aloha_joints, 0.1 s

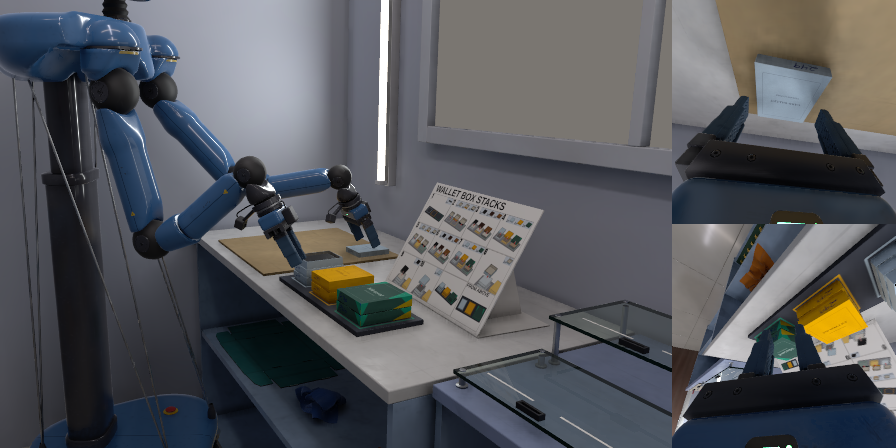R joints 20 8 123 4 -102 -6, 514 -359 128, 47 -10 -88, 21 98 0, 32. L joints -12 36 65 -15 -80 36, 719 141 52, 40 18 -90, -41 91 0, 94. Torso joints 637. Base. Camera 551 -1755 513, 4 98 -21, 100 -4 1
[-0.207, 0.627, 1.135, -0.268, -1.393, 0.632, 1.00, 0.353, 0.131, 2.146, 0.074, -1.777, -0.112, 0.34, 0.637, 0.000, 0.000, 0.000]

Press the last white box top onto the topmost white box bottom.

[-0.206, 0.624, 1.093, -0.266, -1.349, 0.641, 1.00, 0.354, 0.132, 2.145, 0.074, -1.778, -0.113, 0.34, 0.637, 0.000, 0.000, 0.000]
